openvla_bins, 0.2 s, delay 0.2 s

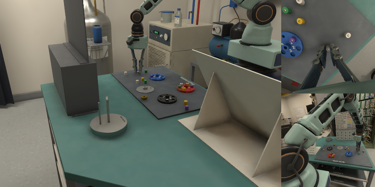R -14 -133 1358, 1 91 41, -97 -9 22, 13. Base. Camera 470, 0 -91 -41

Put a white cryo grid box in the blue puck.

135 116 118 128 116 122 15 128 128 128
